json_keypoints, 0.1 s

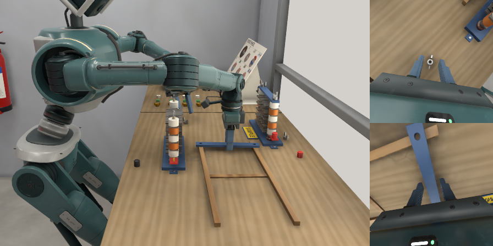R 517 -64 21, 0 0 -100, 5 100 0, 42. L 378 190 52, 25 -43 -87, -87 -50 0, 38. Base. Camera 338 -1173 490, 3 94 -34, 100 -2 1
{"right": {"points": [517.6, -64.3, 140.6, 515.6, -95.1, 20.5, 518.4, -33.1, 20.6]}, "left": {"points": [348.4, 241.4, 155.8, 353.2, 175.5, 51.6, 403.2, 204.2, 51.7]}, "base": [0.0, 0.0, 0.000]}

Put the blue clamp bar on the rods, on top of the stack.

{"right": {"points": [517.2, -64.2, 141.1, 515.6, -95.3, 21.1, 518.5, -33.3, 21.0]}, "left": {"points": [348.3, 241.4, 155.9, 353.1, 175.5, 51.7, 403.1, 204.2, 51.8]}, "base": [0.1, 0.0, 0.000]}
